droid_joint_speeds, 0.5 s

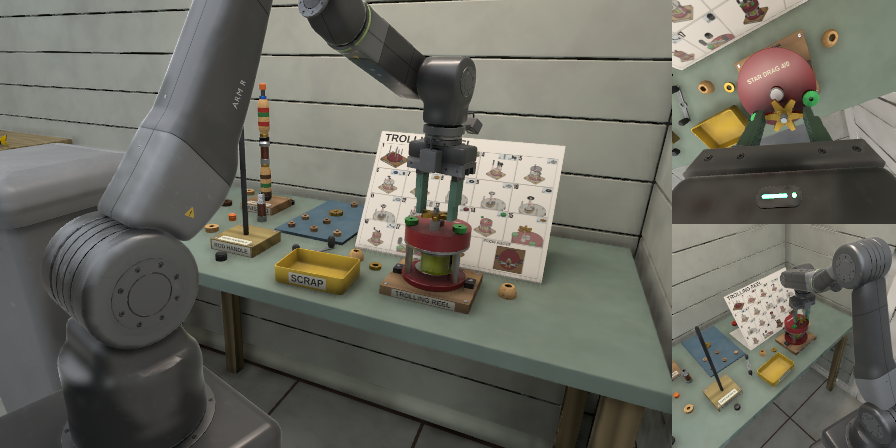R joints -1 38 75 0 67 3, 600 -57 169, 1 0 -100, -3 -100 0, 54. Torso joints 362. Base. Camera -113 -454 417, 70 63 -33, 67 -74 2

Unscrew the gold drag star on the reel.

[0.00, 0.01, -0.01, 0.00, 0.01, -2.22, 0.60, 0.000, 0.000, 0.000, 0.000]
